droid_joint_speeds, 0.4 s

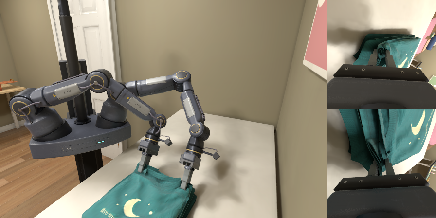R joints -66 92 -10 55 -32 75 45, 384 202 61, 35 -51 -79, 45 -65 61, 20. L joints 61 62 48 86 -30 36 17, 550 315 61, 37 -53 -76, 44 -62 65, 22. Torso joints 584. Base. Camera 1013 -2 580, -84 41 -34, 44 90 -1

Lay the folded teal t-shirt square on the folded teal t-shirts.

[-0.01, -0.02, 0.02, 0.02, 0.01, -0.03, 0.00, 0.75, 0.00, -0.03, -0.02, 0.01, -0.01, 0.01, 0.01, 0.76, 0.000, 0.000, 0.000, 0.000]
